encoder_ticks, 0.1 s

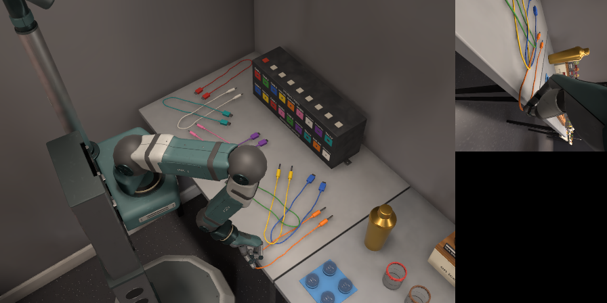R joints 47 69 139 -74 -44, 282 -259 16, -12 -49 -87, 97 -24 0, 0, tips 8 45 123, 18 45 123, 6 45 64. Torso joints 814. Base. Camera -37 -884 1497, 24 57 -78, 89 -46 -6
2586,2832,3631,1202,1550,0,8,45,123,18,45,123,6,45,64,814,0,0,2048

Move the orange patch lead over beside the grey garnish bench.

2588,2833,3633,1199,1549,3,16,32,124,16,62,125,6,44,70,814,0,0,2048
